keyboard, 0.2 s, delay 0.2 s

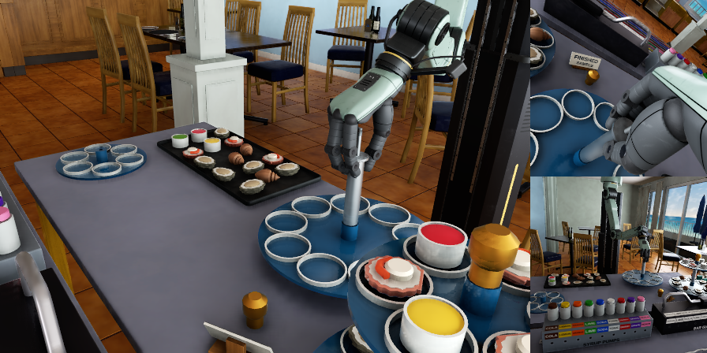R 167 317 727, -1 100 -2, -89 -1 -45, 17, tips 20 36 148, 31 69 149, 11 75 151, -14 51 68. Base. Camera 517, 1 43 90, 100 -1 0

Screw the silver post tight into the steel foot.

> f1 e17 x15
